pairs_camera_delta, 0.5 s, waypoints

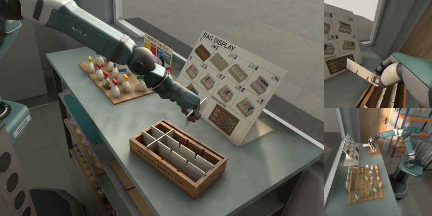R 89 21 846, 21 59 78, 83 31 -47, 0, tips 15 38 124, 21 53 125, 4 52 125. Base. Camera 642, 5 -82 -57

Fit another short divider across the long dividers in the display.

position x=-70 y=+66 z=-69 rotation rx=-2.3 ry=+5.9 rz=+4.3 thumb thumb_x=+0 thumb_y=+5 thumb_z=-2 index index_x=+0 index_y=-4 index_z=-2 middle middle_x=+0 middle_y=-2 middle_z=-1 | base forward=+0 left=+0 turn_left=+0.0
